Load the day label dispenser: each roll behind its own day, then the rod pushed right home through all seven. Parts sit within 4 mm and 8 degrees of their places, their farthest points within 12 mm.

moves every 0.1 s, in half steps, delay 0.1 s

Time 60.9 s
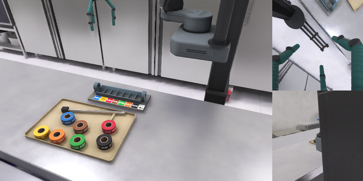C535 R448583516501600500460500408128e506499527

hold
B501500502
B503500507
B506500515
B509500523
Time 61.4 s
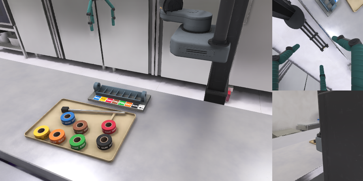C535 R447583514500600500462500407128e504499526

B512500530
B515499536
B519498543
B522498549
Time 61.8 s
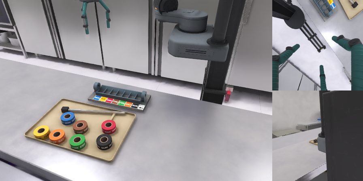C535 R441583501500600500473500404128e496499520

B524497555
B527495560
B530494566
B533492570
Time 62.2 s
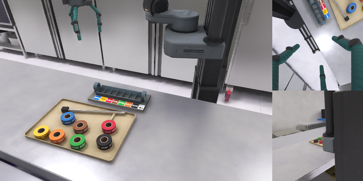C535 R434583480501600500491500400128e484499508

B534488573
B535486576
B536484579
B537480581
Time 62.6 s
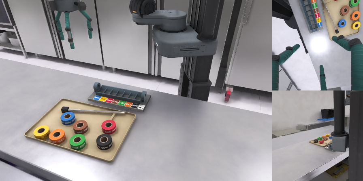C535 R430583456501600500514500401128e472499495

B536478582
B535476582
B533473582
B530472581
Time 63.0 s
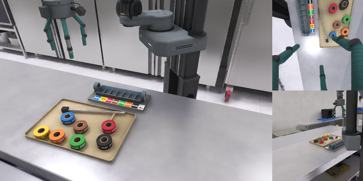C535 R432583434501600501539500408128e464499483

B528471580
B525470578
B522470575
B519472571
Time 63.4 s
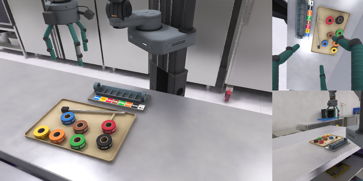C535 R441583418500600501560500420128e460499473

B516473567
B513474563
B511476558
B508479552
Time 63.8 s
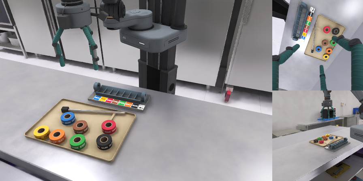C535 R452583411500600501573500431128e461499469

B506481545
B505484539
B504487533
B502490526
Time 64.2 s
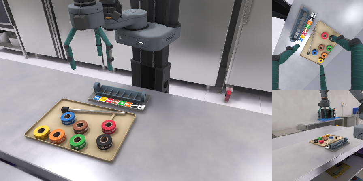C535 R463583407500600501582500443128e463499465

B501493518
B501496511
hold
hold
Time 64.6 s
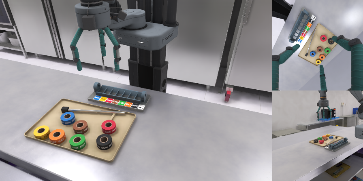C535 R466583407500600501584500446128e465499465

hold
hold
R493508501500496500460
R482518501501492503460
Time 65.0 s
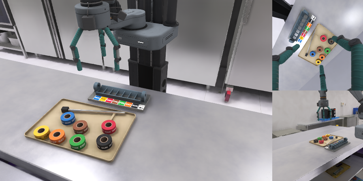C535 R466583407500600500585500447128e464499465

R461542500500480504460
R439566500501470507460
R421580501501464507460
R414586502501460509500
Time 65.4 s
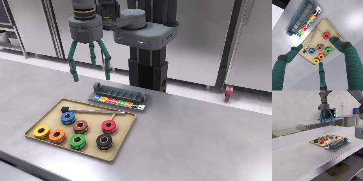C535 R453596407496600501594505465100e459502462

R414588502501458509500
R416588503501458509500
R419588502501462509500
R428586502501466509500
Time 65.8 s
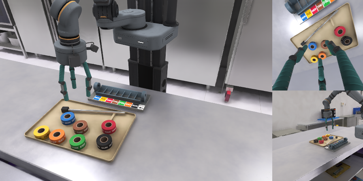C535 R435616408489599500599511495077e450510457

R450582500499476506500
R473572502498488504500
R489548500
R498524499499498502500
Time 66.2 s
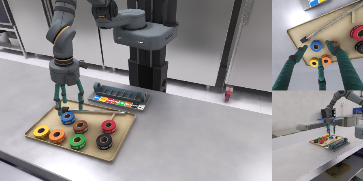C535 R427632408487599499599513507077e446518452

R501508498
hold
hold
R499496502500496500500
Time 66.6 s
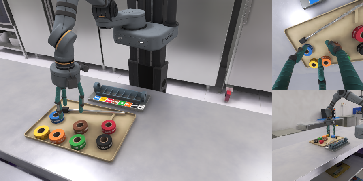C535 R427633408486599499599514508077e446519452

R497494503500488500500
R492494508500474500500
R490494513500458500500
R486496513500448500500
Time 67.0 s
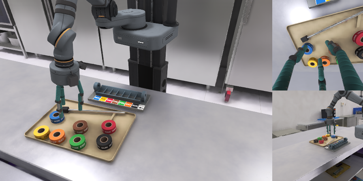C535 R426631409486599496595514527077e445517454

R483498514500442500500
R483500514500440500500
R482500512500442500500
R480500511500442500500
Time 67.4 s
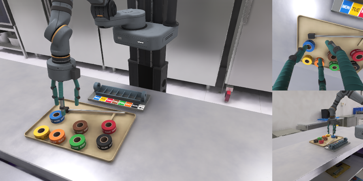C535 R422631412489599490574514566077e441515459

R479500513500440500500
R477500512500440500500
R478500510500440500500
R477500508502440501500
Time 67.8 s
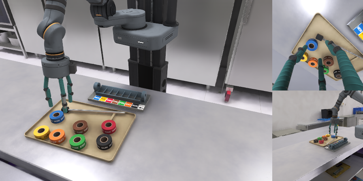C535 R417631415495599486538515592077e435515464

R475500507502440501500
R476500505500440500500
R476500505500440500500
R479502504500444500500
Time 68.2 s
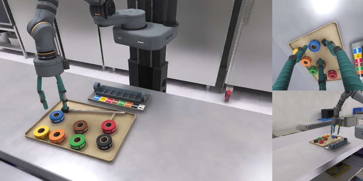C535 R413631416500599486499514599077e431517466

R482504501500452500500
R487510499500468500500
R491514501500482500500
R497514501
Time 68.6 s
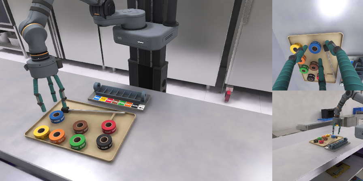C535 R409633416505599487468514594077e426521466

R500510500
hold
hold
R500500500
hold
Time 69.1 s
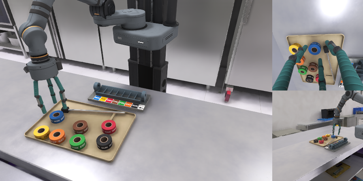C535 R409634416505599487467514593077e425522466

hold
R500502500
R498508499
R499518497
R499528497499498502500
R500532500
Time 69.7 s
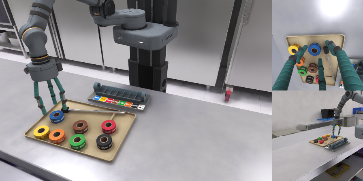C535 R409637416505599487467514593077e425524464

R500528500500500500484
R500520500
R500510500
R500504500
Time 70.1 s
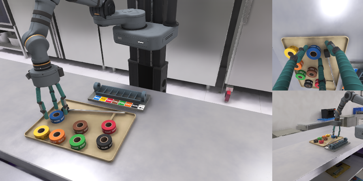C535 R409643416505599487467514593066e424527463

hold
hold
R500496500
R499484502502500501506
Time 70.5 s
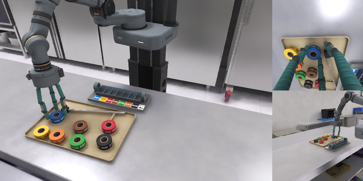C535 R409643416505599487467514593065e424527463

R501460503
R507436505503498503500
R517418516512492512500e540448519
R530412526522486520500e560444508
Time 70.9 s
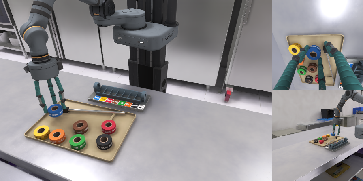C535 R410632417503599489465511593065e426521465

R541414535531480529500
R551424544537476535500
R555448545540476539500
R556470548542476540500
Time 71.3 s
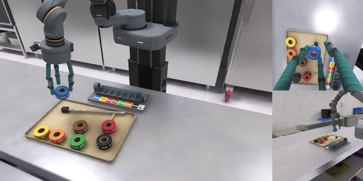C535 R421614427477596512451477584065e447508465

R555484545542476540500
R555492543540476539500
R558496547540476539500
R560498548540476539500
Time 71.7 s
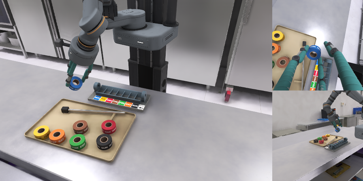C535 R431611436450582530448445565065e461509458

R559498545540474539500
R559500545541474537500
R558502547539476536500
R559508545537478535500e620582469
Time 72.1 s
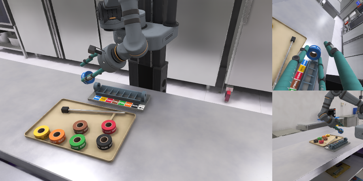C535 R446611447421548537462413531065e492523444

R551516539532480531500e608586481
R539524532525484524500
R524522521514492513500
R509514508507498505500
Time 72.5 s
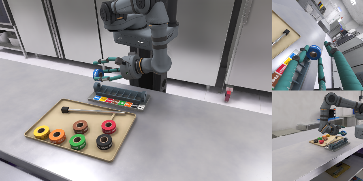C535 R454615454409525534477403510065e510537441

R501506503
hold
hold
hold
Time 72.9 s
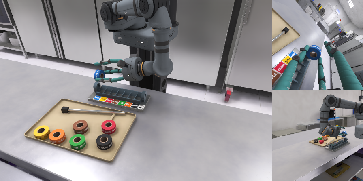C535 R455616455409524534478403508065e513541441

R499506502
R498514504
R498532504499500497500
R498546504
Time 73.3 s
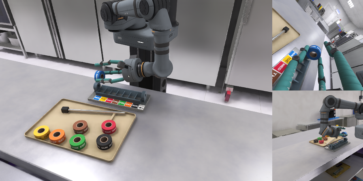C535 R454619455409524534477403509065e513544440

R498552504
R500552500
R500540500
R500526500
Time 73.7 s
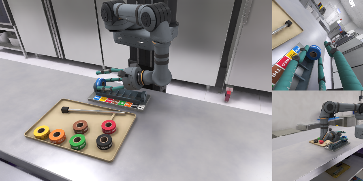C535 R454630456409524534477403509065e515554439

R500514500
R500506500500500500511
hold
hold
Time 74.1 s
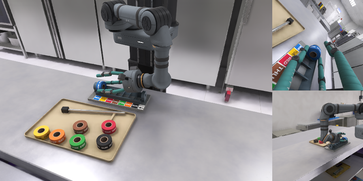C535 R454632456409524534477403509073e515555438

hold
R500500500
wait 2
R503494499
R505482498
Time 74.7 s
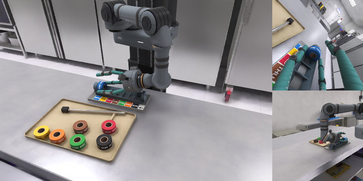C535 R454631455409525534477403509076e515555438

R511460496498500499500
R513438490
R498426480492506492500
R477428466485512485500e425400512
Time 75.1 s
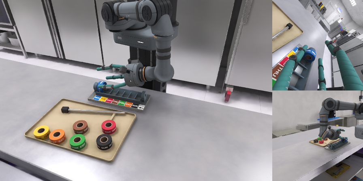C535 R457621454410527534475404510076e515547439

R452448449473516476500
R434470437466522468500
R426488429463524465500
R428498425463524465500
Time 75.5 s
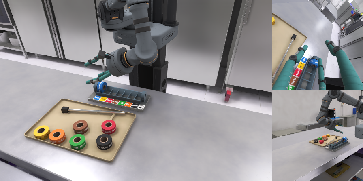C535 R444612440427557537457419539076e486521444

R429500426463524465500
R429502426461524464500
R429504426459522463500
R429506426459522463500
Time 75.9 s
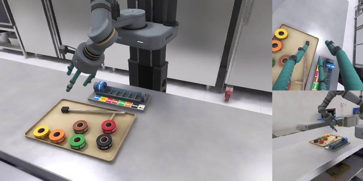C535 R428612423453584529448448567076e462514449

R431506427459524463500e403506528
R434508426459524463500
R434518426459524463500
R435532424459522463500
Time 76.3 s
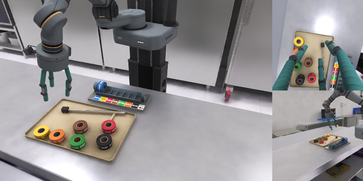C535 R415613409479597511452480585076e446515453

R439552428462520466500
R449570437467518471500
R466574457476514479500
R484568476485508489500
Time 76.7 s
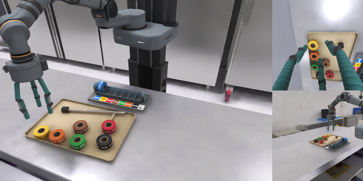C535 R402627395504599487466514593076e425531453

R498546488
R503526497496500498500
hold
hold
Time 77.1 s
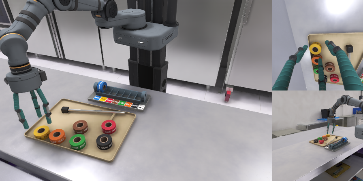C535 R401634393506598483467518593076e423535453

hold
hold
hold
R502502501
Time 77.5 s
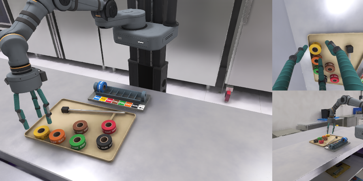C535 R402634393506598483467518593076e423535453

R503502499
hold
hold
hold
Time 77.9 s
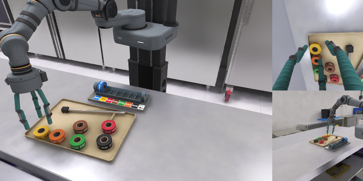C535 R402634393506598483467518593076e424535452

R499502502
R499508502
R500518500
R498526499502500501500
R498530499
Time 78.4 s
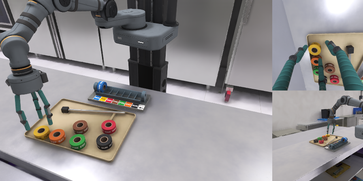C535 R402637393506598483467518593076e423537452

R500530500500500500485
R500520500
R500510500
hold
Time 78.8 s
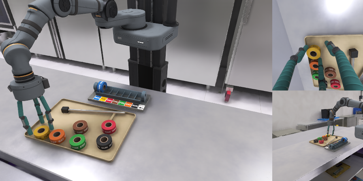C535 R402642393506599484467517593069e423540451

hold
R500496500
R500486500
R501460503502500501506
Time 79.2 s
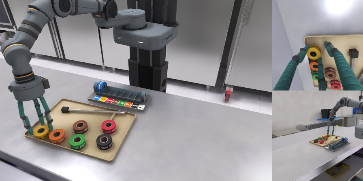C535 R402641393506598484467517593065e423539451

R507436509503498503500
R523418523512492512500
R539412541522486520500
R559414556531480529500
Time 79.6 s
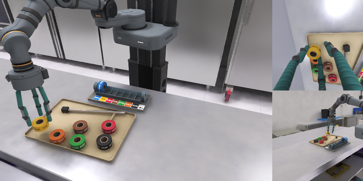C535 R404629396502599487464513592065e427530453

R567422568538478534500
R571446572541476537500
R573470573543476538500
R573486573543476538500e594494479
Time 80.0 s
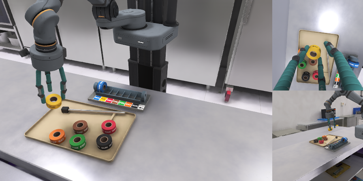C535 R419612412475596512449476583065e451513453

R574494571543476538500
R573496573541476537500
R576498572541476537500
R578500573540476539500
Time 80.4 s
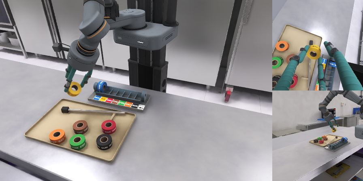C535 R435610427446578531447440560065e472514448

R578500571540474539500
R580506573541474537500
R576512572539478536500
R565522561532480531500
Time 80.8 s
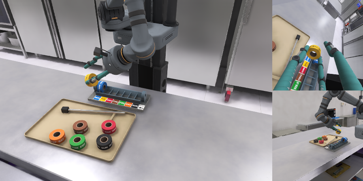C535 R450611441423552536458415532065e493522443

R553530549525484524500e600578500
R530526530514492513500
R511516516507498505500
hold
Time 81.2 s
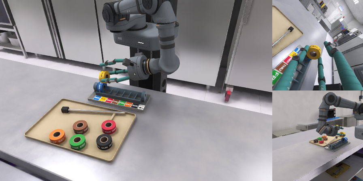C535 R462616452410528533474404510065e517539442

hold
hold
hold
R500506500
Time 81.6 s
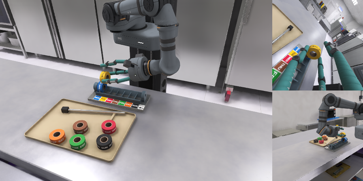C535 R462617453410528534474404510065e516539442

R503514499501500498500
R503528499
R502542501
R500548500
